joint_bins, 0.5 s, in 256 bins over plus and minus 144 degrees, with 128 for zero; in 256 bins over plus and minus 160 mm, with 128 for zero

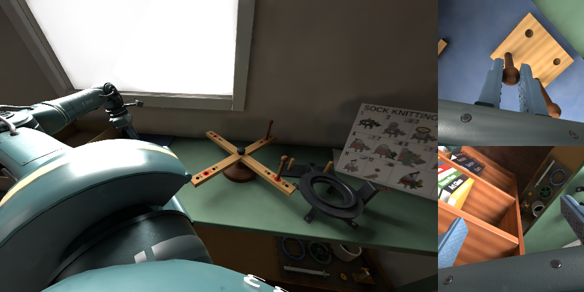R joints -24 139 53 89 -45 104 -143, 398 -257 405, 0 0 -100, 0 100 0, 110. L joints 85 121 -87 71 -78 85 -65, 126 737 119, 17 -5 -98, -25 -97 0, 19. Torso joints 335. Base. Head 52 36. Camera 83 69 478, 49 64 -59, 79 -61 0

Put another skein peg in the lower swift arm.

128 128 128 128 128 128 128 255 127 127 135 131 126 133 132 1 130 128 128 128 128 128
